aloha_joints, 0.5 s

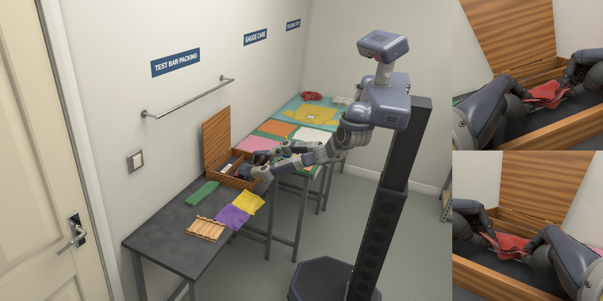R joints -10 18 22 55 63 -31 -54, 617 -133 842, 34 46 -82, 93 -1 37, 0, tips 13 36 125, 20 50 126, 4 51 126, -13 47 121, -27 49 109. L joints -53 45 96 47 39 -30 -83, 619 -34 842, 32 -47 -82, -93 2 -37, 0, tips 16 -37 126, 23 -51 126, 4 -53 127, -13 -47 122, -28 -49 109. Torso joints 708. Base. Camera 25 1381 1831, 40 -78 -48, -89 -46 1
[-0.918, 0.780, 1.678, 0.828, 0.684, -0.519, -1.447, 0.00, 0.016, -0.037, 0.126, 0.023, -0.051, 0.126, 0.004, -0.053, 0.127, -0.013, -0.047, 0.122, -0.028, -0.049, 0.109, -0.171, 0.322, 0.391, 0.958, 1.102, -0.546, -0.948, 0.00, 0.013, 0.036, 0.125, 0.020, 0.050, 0.126, 0.004, 0.051, 0.126, -0.013, 0.047, 0.121, -0.027, 0.049, 0.109, 0.708, 0.000, 0.000, 0.000]

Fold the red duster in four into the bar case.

[-0.918, 0.780, 1.678, 0.828, 0.684, -0.519, -1.447, 0.08, 0.015, -0.036, 0.124, 0.020, -0.061, 0.125, 0.004, -0.058, 0.125, -0.013, -0.057, 0.122, -0.028, -0.060, 0.109, -0.170, 0.322, 0.392, 0.958, 1.101, -0.546, -0.947, 0.08, 0.015, 0.037, 0.124, 0.021, 0.061, 0.125, 0.004, 0.059, 0.125, -0.013, 0.058, 0.122, -0.027, 0.060, 0.109, 0.708, 0.000, 0.000, 0.000]
